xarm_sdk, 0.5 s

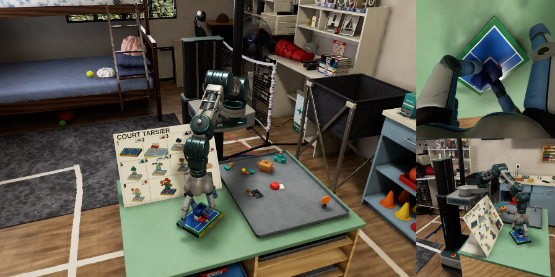R 618 -256 60, 1 1 -100, 82 57 2, 26, tips 0 -20 157, 98 0 156, 0 24 157, -98 0 156. Base. Camera 1481 -499 839, -84 27 -47, 31 95 0
arm.set_servo_cartesian([618.5, -255.9, 59.6, 178.9, 0.0, 124.6])
arm.set_gripper_position(135)
arm.move_thumb(0.0, -20.5, 156.7)
arm.move_index(97.6, 0.0, 155.6)
arm.move_middle(0.0, 24.1, 156.7)
arm.move_ring(-97.5, 0.0, 155.9)
base.move(0.0, 0.0, 0.0)

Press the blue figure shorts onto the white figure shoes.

arm.set_servo_cartesian([618.5, -256.0, 59.6, 178.9, 0.0, 124.6])
arm.set_gripper_position(799)
arm.move_thumb(0.0, -89.8, 158.7)
arm.move_index(94.0, 0.0, 156.8)
arm.move_middle(0.0, 83.8, 160.2)
arm.move_ring(-94.0, 0.0, 157.0)
